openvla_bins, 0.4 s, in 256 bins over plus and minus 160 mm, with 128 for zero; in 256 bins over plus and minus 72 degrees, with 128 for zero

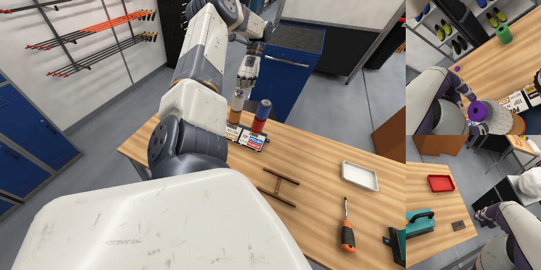R 576 201 81, 0 65 76, 98 -15 13, 96, tips 15 -12 123, 21 106 124, 4 106 125, -13 107 122, -28 104 102. L 163 -196 704, 0 65 76, 39 -70 60, 22, tips 15 -21 124, 15 -73 125, 6 -44 74, -10 -40 65, -21 -40 59. Base. Head 79 49. Camera 648, 0 -65 -76

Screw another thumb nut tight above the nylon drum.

128 128 128 128 128 128 255 128 128 128 128 128 128 128 128 128 128 128 128 128 128 128 128 128 128 128 75 67 59 128 128 128 128 128 128 128 128 128 128 128 128 128 129 129 128 128 128 128 128
